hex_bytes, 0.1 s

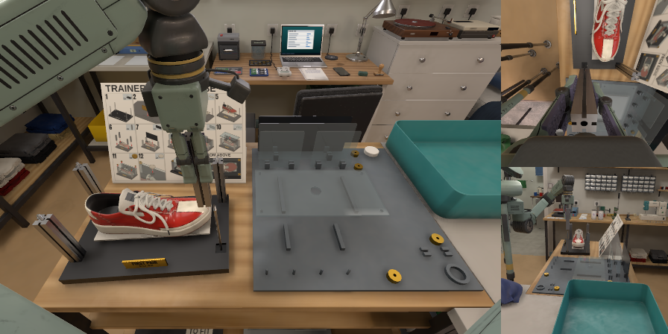R -85 253 290, 1 100 0, -7 0 100, 23. Base. Head -29 41. Camera 535, 0 66 75, 100 0 0

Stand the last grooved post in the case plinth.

7C07FB81A81D802800E70800800800800800
